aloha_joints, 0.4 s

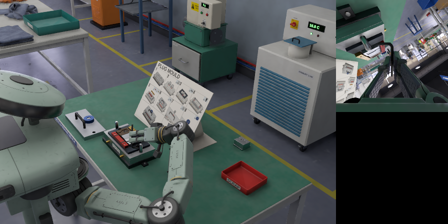R joints 68 98 -76 118 -17 67 144, 551 151 141, -35 84 -41, -86 -11 50, 6. Torso joints 505. Base. Camera -38 -960 984, 48 72 -50, 83 -56 0
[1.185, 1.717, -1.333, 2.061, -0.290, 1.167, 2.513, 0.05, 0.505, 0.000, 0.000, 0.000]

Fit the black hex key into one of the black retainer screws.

[1.216, 1.874, -1.543, 2.106, 0.124, 0.933, 2.726, 0.00, 0.506, 0.000, 0.000, 0.000]
